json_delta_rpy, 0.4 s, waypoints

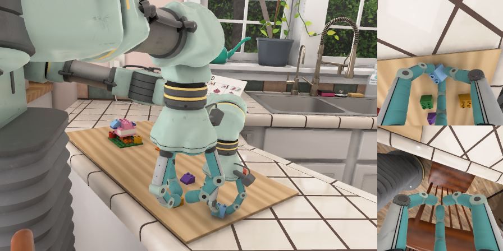R 451 -270 194, 0 0 -100, 30 -96 0, 12, tips 0 -14 133, 12 7 133, -12 7 133. L 580 -27 31, 0 0 -100, -59 -80 0, 26, tips 0 18 143, 21 -8 145, -21 -8 145. Base. Camera 393 -701 442, 14 95 -28, 99 -13 5

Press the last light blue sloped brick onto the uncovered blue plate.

{"right": {"position": {"x": 0.0, "y": 0.1, "z": 0.0}, "thumb": {"thumb_x": 0.0, "thumb_y": 0.8, "thumb_z": -0.6}, "index": {"index_x": 0.1, "index_y": -0.1, "index_z": 0.2}, "middle": {"middle_x": 0.1, "middle_y": 0.2, "middle_z": 0.2}}, "left": {"grip": 0.04, "thumb": {"thumb_x": 0.0, "thumb_y": -6.4, "thumb_z": -3.3}, "index": {"index_x": -19.5, "index_y": 7.5, "index_z": -10.0}, "middle": {"middle_x": 19.5, "middle_y": 7.1, "middle_z": -10.0}}}
